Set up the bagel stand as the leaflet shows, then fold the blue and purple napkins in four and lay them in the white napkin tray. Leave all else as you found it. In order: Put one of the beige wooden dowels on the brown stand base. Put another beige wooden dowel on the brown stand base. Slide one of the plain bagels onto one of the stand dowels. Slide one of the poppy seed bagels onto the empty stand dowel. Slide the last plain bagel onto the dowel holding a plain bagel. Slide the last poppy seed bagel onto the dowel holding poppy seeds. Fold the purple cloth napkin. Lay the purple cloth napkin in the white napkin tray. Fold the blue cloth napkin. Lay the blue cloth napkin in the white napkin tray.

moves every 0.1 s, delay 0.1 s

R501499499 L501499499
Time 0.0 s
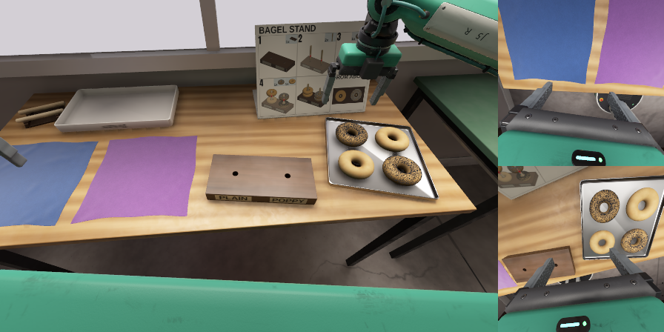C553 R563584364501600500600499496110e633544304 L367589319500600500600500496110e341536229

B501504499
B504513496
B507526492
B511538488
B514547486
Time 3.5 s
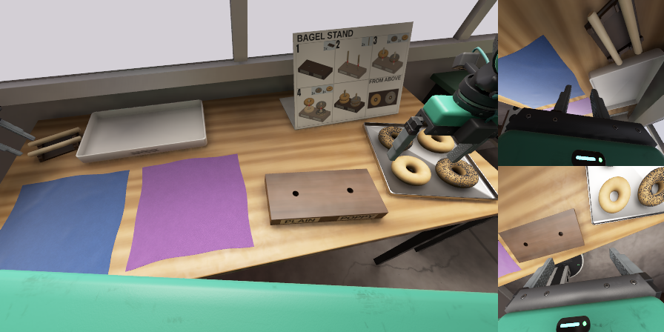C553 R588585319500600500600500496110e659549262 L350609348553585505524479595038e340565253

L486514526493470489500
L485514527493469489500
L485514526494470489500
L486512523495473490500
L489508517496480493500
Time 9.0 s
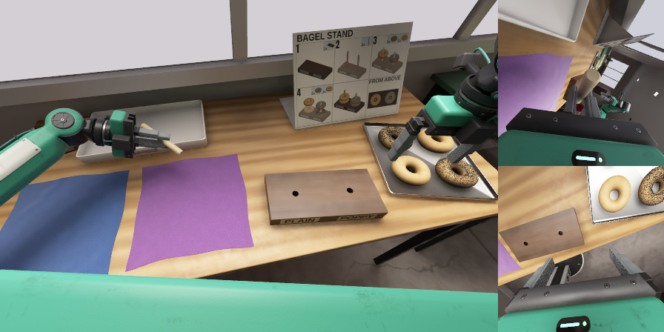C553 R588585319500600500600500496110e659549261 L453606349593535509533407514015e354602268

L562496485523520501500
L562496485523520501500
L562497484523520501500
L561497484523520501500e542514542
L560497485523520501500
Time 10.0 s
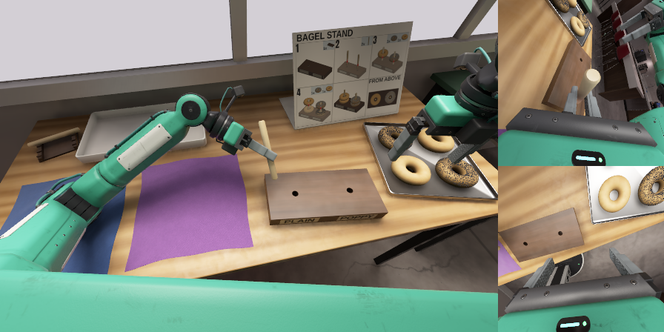C553 R587585318500600500600500496110e659549261 L519604334584547473510438422015e399616308

L559498486523520501500
L559498487524519501500
L558498488524519501500
L556499488522519501500
L548503490519516501500
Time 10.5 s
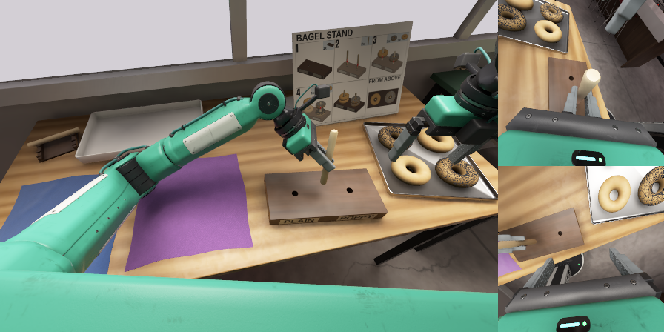C553 R587585318500600500600500496110e658549261 L553603327571563468476479405015e432608324

L536507493515512500500e537483506
L520508496509507499500
L507508498
L500505499501500500500
hold
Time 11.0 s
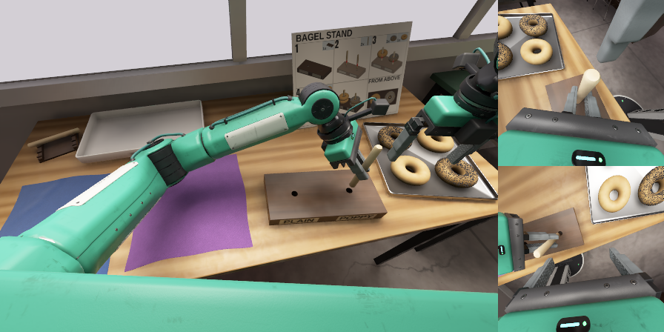C553 R587585318500600500600500496110e658549261 L570607324564571469457500410015e449601327

hold
hold
hold
L498499500
L497499500
hold
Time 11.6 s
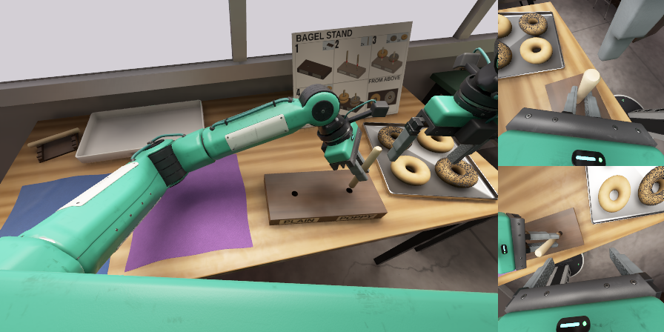C553 R587585318500600500600500496110e658549261 L570608324563571470457500410015e449601327

hold
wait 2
L500501499
L500503499
L500504498
L500504498
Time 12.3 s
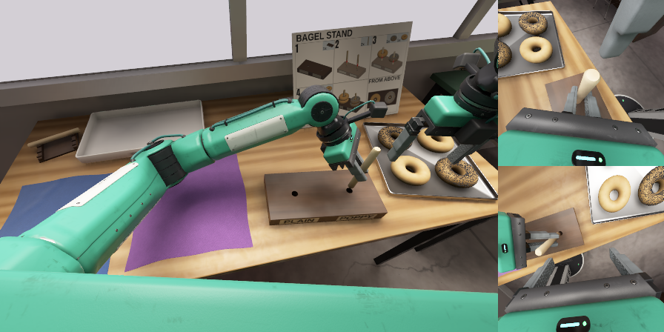C553 R587585318500600500600500496110e658549261 L570609324563571470457500410015e449602326

L501504498
L501504498
L500505499
L499505499
L498504500
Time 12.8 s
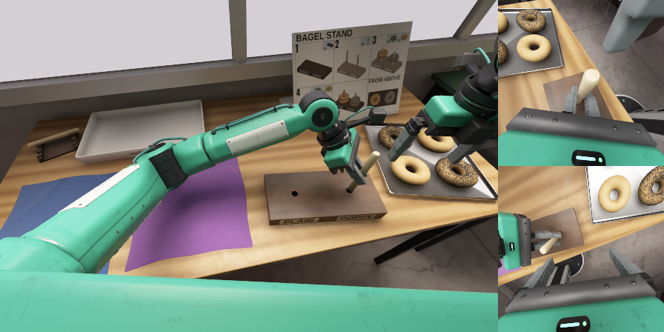C553 R587585318500600500600500496110e658549261 L570612324563571470457500410015e449603326

L499504500
L499504499
L499505499
L499505499
L499504499
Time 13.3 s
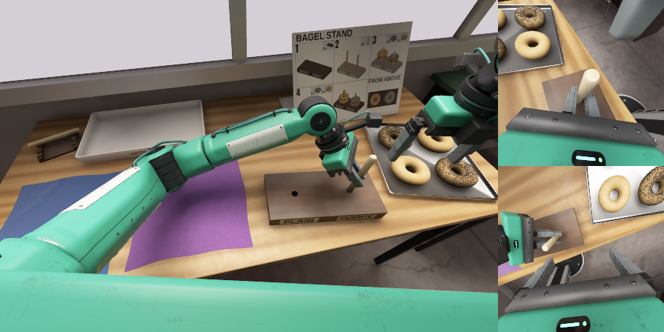C553 R587585318500600500600500496110e658549261 L570615324563571470457500410015e449605325

L499504499
L499505499
L499505499
L499504499
L499504499
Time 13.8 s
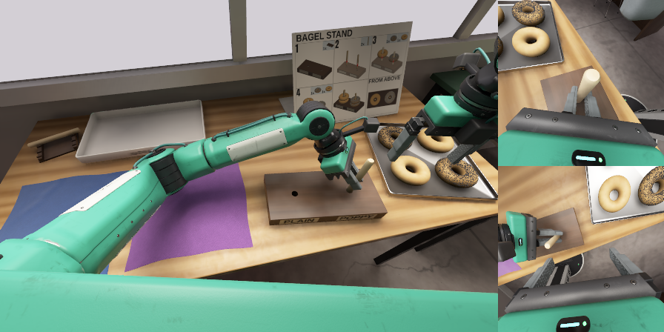C553 R587585318500600500600500496110e658549261 L570618324563571470457500410015e448607324

L499505499
L499505499
L499499499
hold
hold
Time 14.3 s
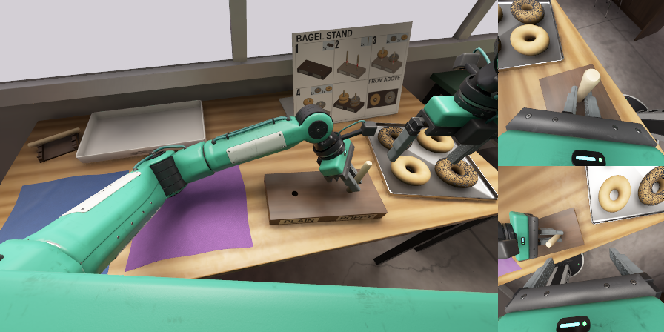C553 R587585318500600500600500496110e658549261 L570620324564571470457500410015e448607324

hold
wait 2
R498499499 L499499499500500500523
R497499500
hold
R498499500 L497498500
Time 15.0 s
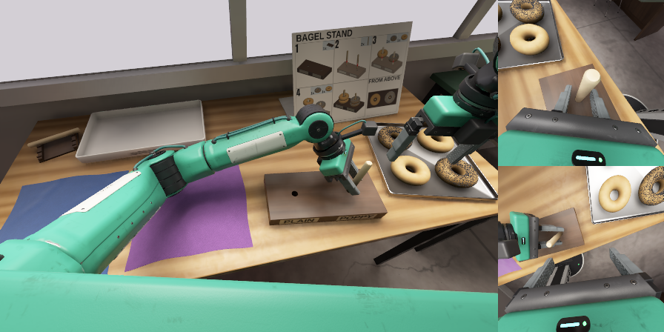C553 R587585319500600500600500496110e658549262 L570620324563571470457500410038e448607324

L492493502
L485489506
L474485510498499500500
L465483512495496499500
L456486512489491499500
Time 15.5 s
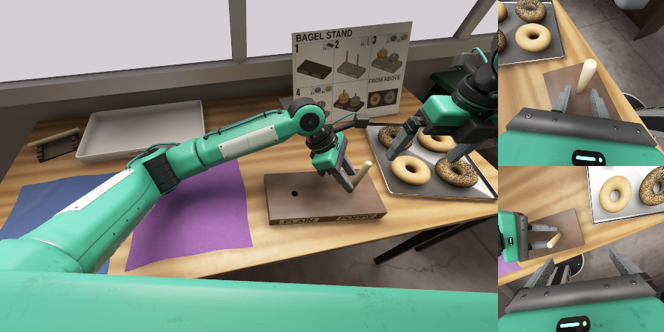C553 R586585319500600500600500496110e658549262 L564616327564571469458499409038e442606325

L449491511484486499500
L444495511481484499500
L442497511479482499500
R499499499 L442497512479481499500
L442497512479482499500e447507475
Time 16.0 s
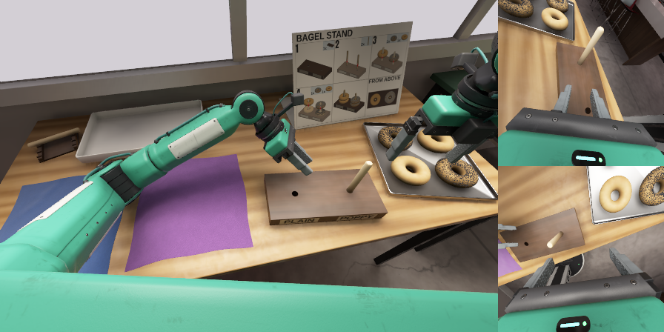C553 R587585319500600500600500496110e658549262 L536611333574560468483471406038e416613317

L442497512478482499500
L442497512478481499500
L442497512478481499500
L442498513479482499500
L441498514479482499500
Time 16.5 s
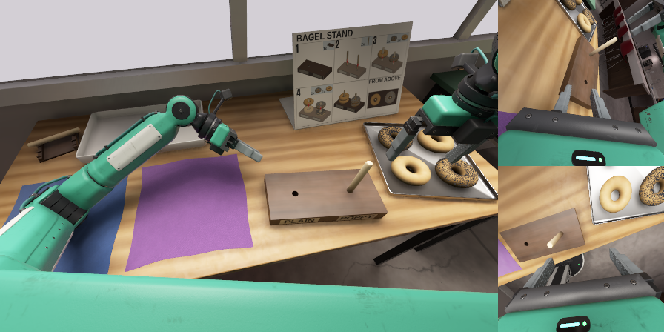C553 R587585319499600500600501496110e659549262 L504610340585546476514435425038e387615301

L441498513479482499500
L442498513479481499500e461484467
L442498514479481499500e463481467
L441498514479481499500e467480468
L441499513479482499500e471479470
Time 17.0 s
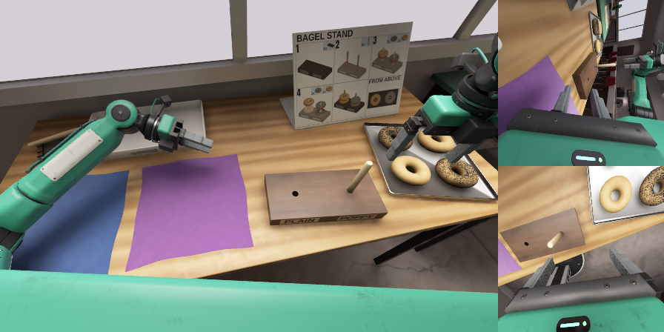C553 R587585319500600500600500496110e659549262 L468609349593537493534411471038e361606278

L441499513479482499500e474476472
L440499514479481499500e476474473
L440500514479481499500e479474476
L441500514479481499500e482473479
L441500513479481499500
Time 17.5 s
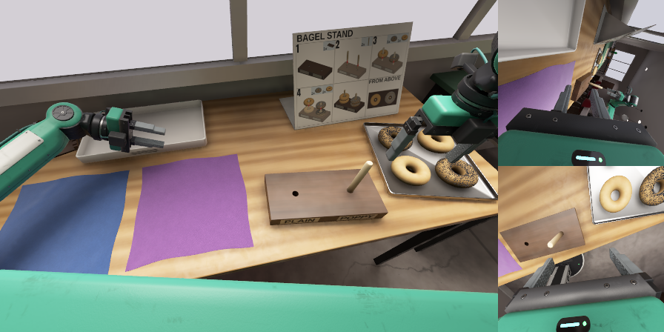C553 R587585319500600500600500496110e659549262 L434608357592536512533408522038e348590263

L440499513479482499500
L440500513479482499500
L440501513479481499500
L440502513479481500500
L441503512479481500500
